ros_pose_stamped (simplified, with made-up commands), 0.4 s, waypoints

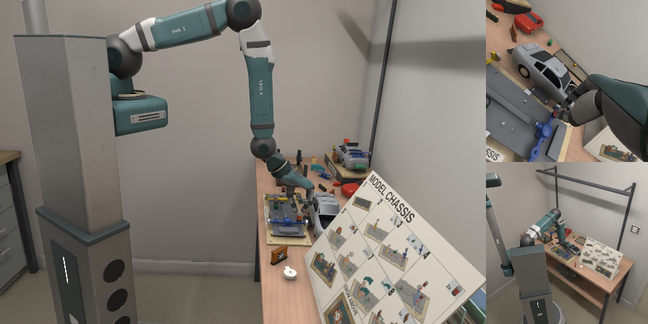R 370 -410 82, 3 -4 -100, 58 -82 5, 0, tips 15 36 124, 17 58 125, 7 42 71. Base. Camera -484 -804 539, 77 55 -32, 59 -81 3
pose: {position: {x: 0.3701, y: -0.4103, z: 0.0823}, orientation: {x: 0.953, y: 0.302, z: 0.008, w: 0.022}}
gripper: {position: 0.0000}
thumb: {thumb_x: 0.0151, thumb_y: 0.0361, thumb_z: 0.1241}
index: {index_x: 0.0167, index_y: 0.0580, index_z: 0.1251}
middle: {middle_x: 0.0065, middle_y: 0.0422, middle_z: 0.0711}
base: {forward: 0.0000, left: 0.0000, turn_left: 0.000}

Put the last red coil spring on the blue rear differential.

pose: {position: {x: 0.3698, y: -0.4113, z: 0.0858}, orientation: {x: 0.953, y: 0.303, z: 0.007, w: 0.020}}
gripper: {position: 0.0039}
thumb: {thumb_x: 0.0151, thumb_y: 0.0331, thumb_z: 0.1241}
index: {index_x: 0.0151, index_y: 0.0612, index_z: 0.1254}
middle: {middle_x: 0.0065, middle_y: 0.0422, middle_z: 0.0728}
base: {forward: -0.0001, left: 0.0000, turn_left: 0.000}
